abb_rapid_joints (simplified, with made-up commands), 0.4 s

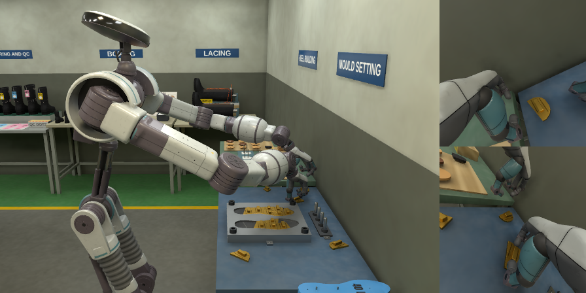R joints 73 3 -79 63 43 -50 28, 782 239 829, 0 0 -100, 80 60 0, 23, tips 24 28 133, 25 89 135, 8 54 93. L joints 68 50 -63 74 47 -51 38, 843 433 877, 0 0 -100, -99 -15 0, 26, tips 24 -26 133, 25 -91 135, 8 -54 93. Torso joints 540. Base. Camera 439 -1426 1547, -2 97 -26, 100 1 -1
T_ROB_R: MoveAbsJ [73.5,3.2,-79.5,62.7,42.8,-49.7,28.2], v10, fine, tool0;
T_ROB_R: g_MoveTo 23.4;
T_ROB_R: Set_thumb [24.3,27.6,133.4];
T_ROB_R: Set_index [24.9,88.7,135.2];
T_ROB_R: Set_middle [7.9,54.1,92.8];
T_ROB_L: MoveAbsJ [67.5,50.1,-63.2,74.4,47.3,-50.9,38.0], v10, fine, tool0;
T_ROB_L: g_MoveTo 26.1;
T_ROB_L: Set_thumb [24.0,-26.1,133.1];
T_ROB_L: Set_index [24.7,-90.7,134.7];
T_ROB_L: Set_middle [8.4,-54.5,92.9];
Set_torso [539.7];
Set_base [0.0,0.0,0.0];

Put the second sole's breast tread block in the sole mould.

T_ROB_R: MoveAbsJ [73.3,3.0,-79.5,62.2,42.7,-49.4,28.1], v10, fine, tool0;
T_ROB_R: g_MoveTo 20.8;
T_ROB_R: Set_thumb [24.3,30.1,133.4];
T_ROB_R: Set_index [25.5,85.2,135.7];
T_ROB_R: Set_middle [8.5,54.6,92.5];
T_ROB_L: MoveAbsJ [67.5,50.1,-63.2,74.4,47.4,-50.9,37.9], v10, fine, tool0;
T_ROB_L: Set_thumb [24.1,-25.2,132.9];
T_ROB_L: Set_index [24.6,-90.9,134.7];
T_ROB_L: Set_middle [8.4,-54.4,92.9];
Set_base [-0.1,0.0,0.0];
